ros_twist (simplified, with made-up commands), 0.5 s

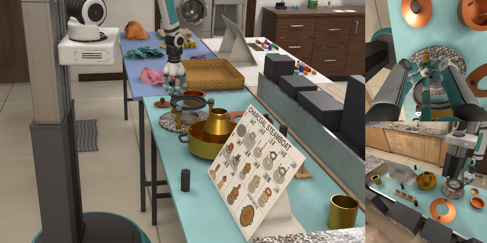R 403 293 118, 0 0 -100, 75 -67 0, 22, tips 0 -18 146, 17 -9 147, 12 15 146, -11 16 146, -19 -3 147. Base. Camera 325 -1762 847, 5 92 -39, 100 -5 2

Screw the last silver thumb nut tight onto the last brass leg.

twist: {linear: {x: 0.000, y: 0.000, z: 0.000}, angular: {x: 0.01, y: 0.01, z: -1.37}}
gripper: {position: 0.005}
thumb: {thumb_x: 0.000, thumb_y: 0.024, thumb_z: -0.018}
index: {index_x: -0.028, index_y: 0.017, index_z: -0.028}
middle: {middle_x: -0.026, middle_y: -0.020, middle_z: -0.028}
ring: {ring_x: 0.011, ring_y: -0.027, ring_z: -0.024}
little: {little_x: 0.032, little_y: -0.007, little_z: -0.023}
cmd_vel: {linear: {x: 0.000, y: 0.000}, angular: {z: 0.000}}
